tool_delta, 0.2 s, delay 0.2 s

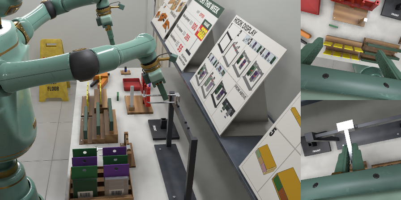R 76 567 1222, 41 91 6, 14 0 -99, 7. L -163 493 1684, 25 97 3, 14 0 -99, 110. Base. Camera 856, 2 43 90, 100 -4 0

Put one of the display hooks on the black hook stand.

R498499506500500500493 L500500500
